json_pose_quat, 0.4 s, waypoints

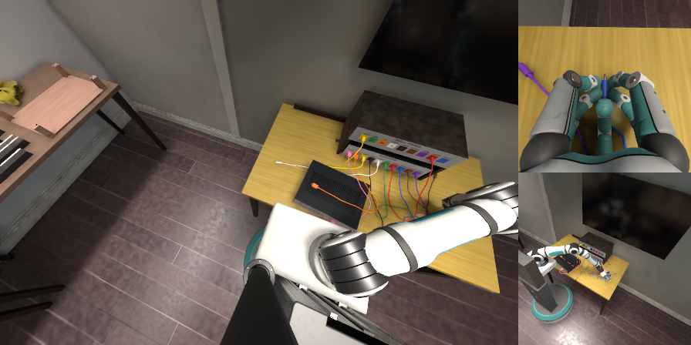R 468 -655 771, 1 -72 -69, -60 55 -58, 20, tips 0 -23 147, 22 -7 147, 9 7 144, 12 -17 93, -9 -6 144. Base. Camera -2 206 1638, 39 16 -91, 37 -93 0
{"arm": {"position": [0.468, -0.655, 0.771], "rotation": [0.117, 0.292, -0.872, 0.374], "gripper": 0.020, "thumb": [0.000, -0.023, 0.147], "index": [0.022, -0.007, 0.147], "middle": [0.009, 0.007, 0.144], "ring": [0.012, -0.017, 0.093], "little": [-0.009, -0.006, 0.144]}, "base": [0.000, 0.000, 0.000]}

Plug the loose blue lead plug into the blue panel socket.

{"arm": {"position": [0.474, -0.634, 0.851], "rotation": [0.096, 0.360, -0.854, 0.362], "gripper": 0.005, "index": [0.021, -0.006, 0.146], "middle": [-0.003, -0.003, 0.135], "ring": [0.012, -0.017, 0.094], "little": [0.004, 0.002, 0.133]}}
